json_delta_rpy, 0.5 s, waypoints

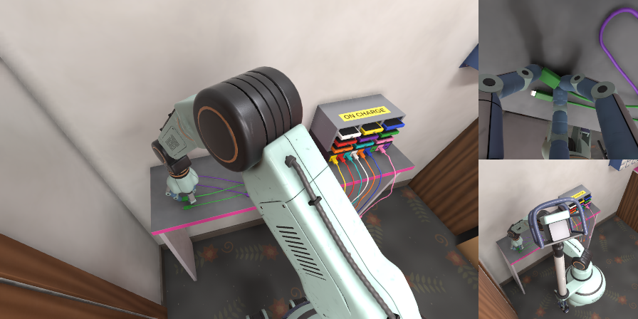R 459 261 866, -1 0 -100, -17 -98 0, 16, tips 0 -31 147, 6 6 145, -6 6 145. Base. Head -15 50. Camera 46 190 1524, 62 -17 -77, -26 -97 0

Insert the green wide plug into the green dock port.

{"arm": {"position": {"x": 0.2, "y": 0.9, "z": 9.7}, "rotation": {"roll": -0.6, "pitch": 0.2, "yaw": 0.0}, "grip": 0.06, "thumb": {"thumb_x": 0.0, "thumb_y": 7.8, "thumb_z": -4.8}, "index": {"index_x": -8.2, "index_y": -14.1, "index_z": -8.5}, "middle": {"middle_x": 7.9, "middle_y": -12.4, "middle_z": -7.3}}, "base": {"forward": 0.0, "left": -0.1, "turn_left": 0.0}}
